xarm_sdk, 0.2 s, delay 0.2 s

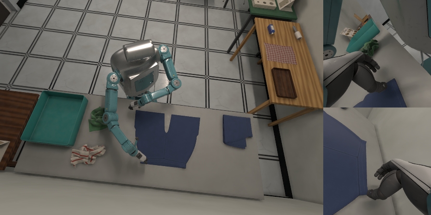R 664 -391 923, 0 0 -100, 98 21 0, 46, tips 15 16 125, 21 77 126, 4 78 125. L 267 -192 903, 0 0 -100, 51 86 0, 46, tips 15 -17 124, 21 -77 125, 4 -78 125. Base. Camera 788 -387 2195, -27 28 -92, 60 80 6
right.set_servo_cartesian([664.4, -390.5, 922.6, 180.0, 0.2, 102.4])
right.set_gripper_position(411)
right.move_thumb(15.4, 16.3, 124.7)
right.move_index(21.1, 77.3, 125.5)
right.move_middle(4.4, 78.0, 125.4)
left.set_servo_cartesian([267.4, -191.6, 903.1, -179.9, -0.2, 149.1])
left.set_gripper_position(405)
left.move_thumb(15.3, -16.7, 124.1)
left.move_index(20.9, -77.2, 125.4)
left.move_middle(4.0, -77.6, 125.2)
base.move(0.0, 0.0, 0.0)

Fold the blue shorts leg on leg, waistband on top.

right.set_servo_cartesian([664.9, -391.9, 914.6, 180.0, 0.2, 103.1])
right.set_gripper_position(410)
right.move_thumb(15.0, 15.6, 124.4)
right.move_index(21.1, 77.2, 125.5)
right.move_middle(4.4, 77.8, 125.3)
left.set_servo_cartesian([268.0, -192.3, 896.9, -180.0, -0.2, 148.9])
left.set_gripper_position(406)
left.move_thumb(15.5, -16.5, 124.1)
left.move_index(21.1, -76.8, 125.4)
left.move_middle(4.0, -77.4, 125.2)
base.move(0.0, -0.5, 0.0)
